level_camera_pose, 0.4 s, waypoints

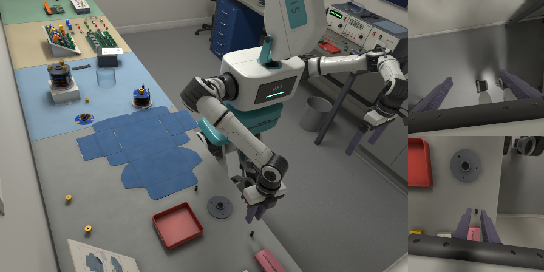R 267 855 539, 0 100 1, 92 0 40, 25. L 680 713 786, 0 100 0, -86 0 -51, 128. Base. Camera 948, 8 68 73, 99 -11 0
R567714385500600501592500540025 L670678446500600500414500449128 B500500500

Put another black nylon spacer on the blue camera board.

R570722381501600500591499541025
